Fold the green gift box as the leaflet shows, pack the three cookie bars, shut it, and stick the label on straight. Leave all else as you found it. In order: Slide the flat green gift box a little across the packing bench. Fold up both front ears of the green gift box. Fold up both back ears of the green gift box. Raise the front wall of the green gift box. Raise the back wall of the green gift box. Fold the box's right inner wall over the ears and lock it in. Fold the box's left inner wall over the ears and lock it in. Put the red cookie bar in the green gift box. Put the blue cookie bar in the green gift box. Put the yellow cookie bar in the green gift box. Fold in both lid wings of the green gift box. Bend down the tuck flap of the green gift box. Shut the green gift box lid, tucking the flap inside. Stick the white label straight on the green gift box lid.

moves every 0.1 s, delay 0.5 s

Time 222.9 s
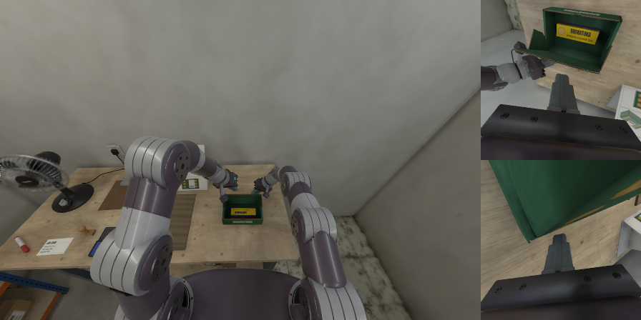C544 R516708391447585504415447499000e547613336 L499657365536589529407534512000e465553303

hold
hold
hold
hold
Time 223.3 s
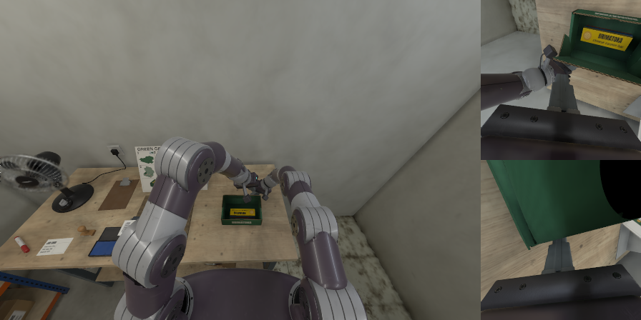C544 R515708389447584505415447499000e546612336 L517657365536589529407534512000e474555304

R499498498 L500498498
L499498498
hold
hold
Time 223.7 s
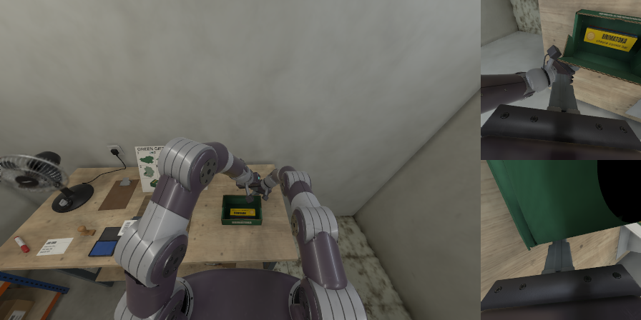C544 R515708389447584505415447499000e547612336 L517657365536589529407534512000e475555304

hold
R498499496 L498509493499500500500
R496499494500499500500 L497517487497499500500e503505506
L498517484e504506504
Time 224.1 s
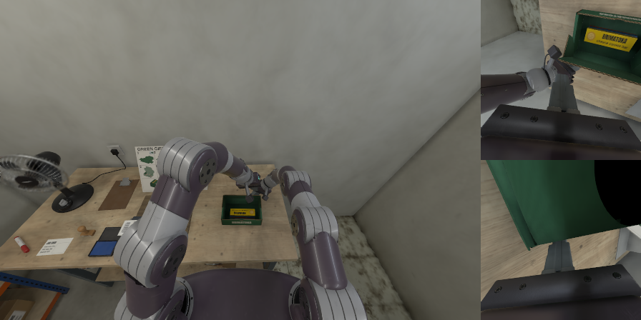C544 R515707389447584505415447499000e547611336 L517657365536589529407534512000e474555304

L499514485e503504501
L499512485
L499510487
L499511491
